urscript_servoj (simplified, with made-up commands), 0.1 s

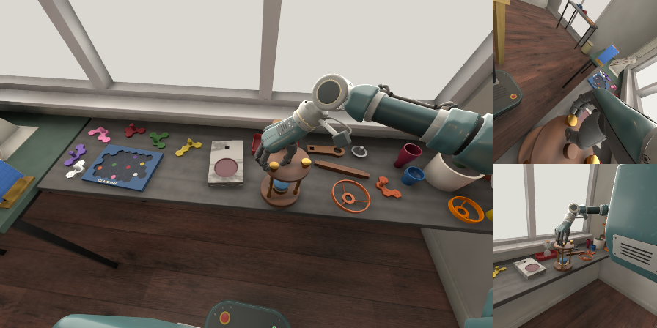R joints 88 38 -95 97 119 -63 -61, 476 -6 200, 1 1 -100, -35 94 0, 29, tips 15 25 124, 24 69 125, 6 69 125, -10 40 66, -22 39 60. Torso joints 699. Base. Camera 127 9 652, 59 11 -80, 18 -98 0
servoj([1.5395, 0.6629, -1.6560, 1.6890, 2.0849, -1.0927, -1.0694])
rq_move(177)
set_thumb([0.015, 0.025, 0.124])
set_index([0.024, 0.069, 0.125])
set_middle([0.006, 0.069, 0.125])
set_ring([-0.010, 0.040, 0.066])
set_little([-0.022, 0.039, 0.060])
set_torso([0.699])
set_base([0.000, 0.000, 0.0000])

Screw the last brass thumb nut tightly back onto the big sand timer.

servoj([1.4993, 0.5247, -1.5946, 1.5041, 2.1577, -1.4195, -1.4948])
rq_move(176)
set_thumb([0.015, 0.024, 0.124])
set_index([0.024, 0.068, 0.125])
set_ring([-0.010, 0.040, 0.065])
set_little([-0.021, 0.039, 0.060])
set_base([0.000, 0.000, 0.0003])
